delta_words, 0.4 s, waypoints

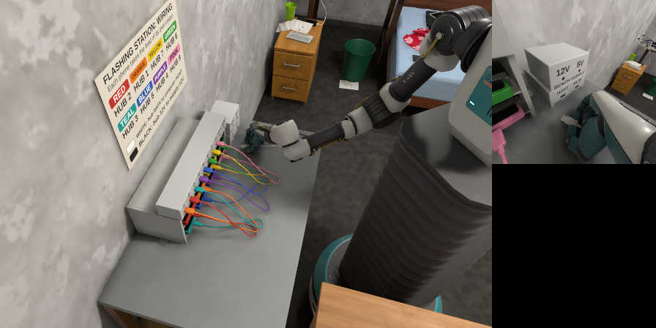R 2 971 908, -49 87 -9, -18 0 98, 4, tips 19 33 107, 18 59 108, 7 44 65, -9 41 58, -21 40 53. Base. Camera 1768, 0 76 65, 100 0 0

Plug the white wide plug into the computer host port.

R left 1 up 9 away 3 cw 3 close 4t500516491i503485491m500501497r499501498l500502498 B500500500
